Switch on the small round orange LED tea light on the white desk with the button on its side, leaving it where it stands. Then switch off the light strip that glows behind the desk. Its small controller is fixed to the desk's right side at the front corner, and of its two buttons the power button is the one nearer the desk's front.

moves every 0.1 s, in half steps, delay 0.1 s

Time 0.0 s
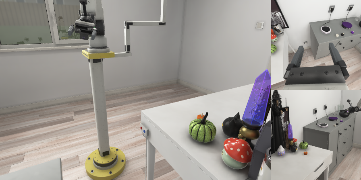C520 R451503399510532406403480483068

hold
R512506501504498503500
R528516501508492507500
R548528502513486511500
R564538502517482516500
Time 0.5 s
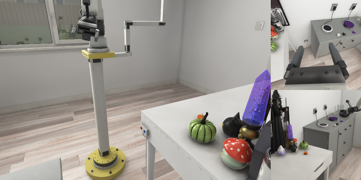C520 R454505399513536407405478478068

R576542503521480518500
R579542504521478518500
R577544505521478518500
R577544505521478518500
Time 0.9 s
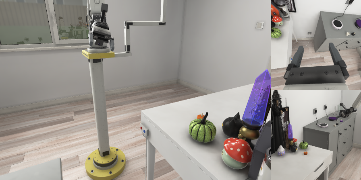C520 R470514400520551416413470461068

R579544504521476518500
R581544503520474517500
R582546505519474515500
R582546506519476515500
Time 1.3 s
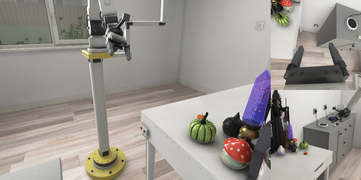C520 R487524400526566429426467442068

R584546505519474515500
R586546505520472512500
R589548505520472512500
R591548506517472511500
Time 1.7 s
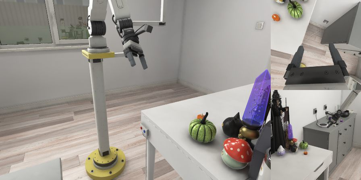C520 R505534401531578445442469424068

R594550507517472511500
R599552507517470511500
R603556507519468510500
R603558507518468509500
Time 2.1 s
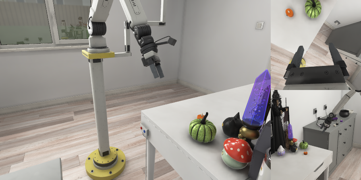C520 R525545403533586463462476411068

R600558506517470507500
R599560507515470503500
R596566506515468499500
R594570507516468496500
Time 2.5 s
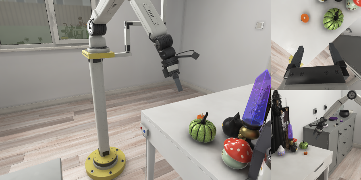C520 R546558404536592482485486402068

R584570505515470494500
R571570506512472493500
R549562504510478493500
R530550502508484494500
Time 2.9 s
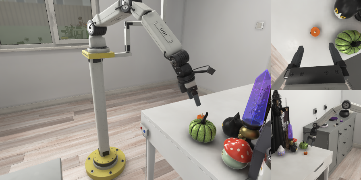C520 R563573406541591500506497400068

R514530502505490497500
R504512500
hold
hold
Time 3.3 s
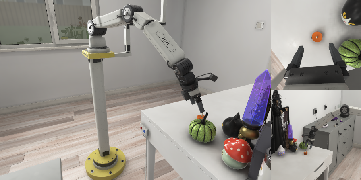C520 R566578406542590505512500401068

R502504499
R509520500
R518538500
R523552501500498500500
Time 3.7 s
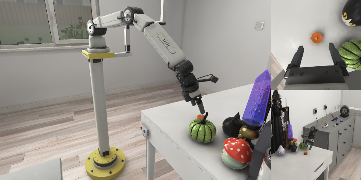C520 R567581406542590505512500401068

R526556502500498500488
R522546502
R516532501
hold
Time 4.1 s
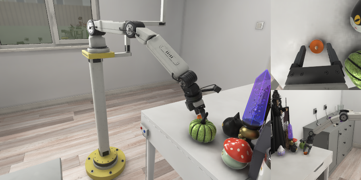C520 R572591406542590506513500401056

R502504499
hold
R500500500499500498480
hold
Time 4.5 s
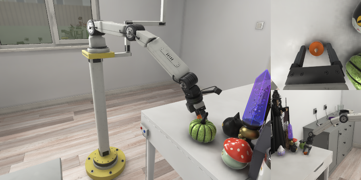C520 R572593406542590506513500401046

hold
hold
R500500500500500500496
hold
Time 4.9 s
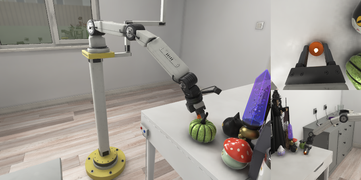C520 R572593406543590505513500401039

hold
R500500500501500502519
hold
R500500500500500500500
